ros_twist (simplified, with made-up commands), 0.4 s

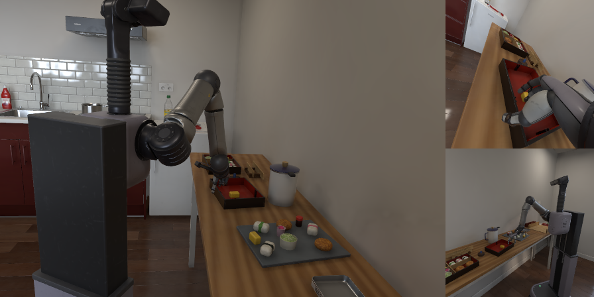R 479 -151 70, 14 25 -96, 99 -7 12, 33, tips 13 8 104, 13 71 106, 6 37 62, -8 34 55. Base. Camera -680 -596 557, 91 34 -25, 36 -93 7

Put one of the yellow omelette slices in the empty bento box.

twist: {linear: {x: 0.095, y: -0.060, z: 0.000}, angular: {x: 0.27, y: -0.03, z: -0.66}}
gripper: {position: 0.033}
thumb: {thumb_x: 0.000, thumb_y: 0.000, thumb_z: 0.000}
index: {index_x: 0.000, index_y: 0.000, index_z: 0.000}
middle: {middle_x: 0.000, middle_y: 0.000, middle_z: 0.000}
ring: {ring_x: 0.000, ring_y: 0.000, ring_z: 0.000}
cmd_vel: {linear: {x: 0.000, y: 0.000}, angular: {z: 0.000}}
